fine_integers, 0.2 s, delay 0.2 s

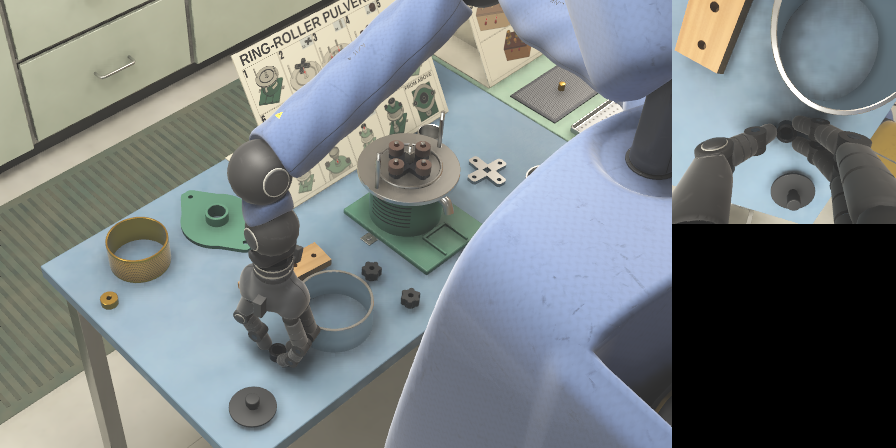R 584 43 26, 0 0 -100, -89 -45 0, 19, tips 0 -21 177, 15 20 178, -15 22 178. Base. Camera -312 582 1360, 57 -41 -71, -58 -82 1
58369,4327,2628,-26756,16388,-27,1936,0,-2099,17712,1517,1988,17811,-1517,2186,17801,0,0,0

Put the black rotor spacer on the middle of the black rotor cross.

58369,4354,2640,-26756,16388,-25,274,0,-1260,17376,1517,1574,17653,-1517,1628,17605,1,4,-1
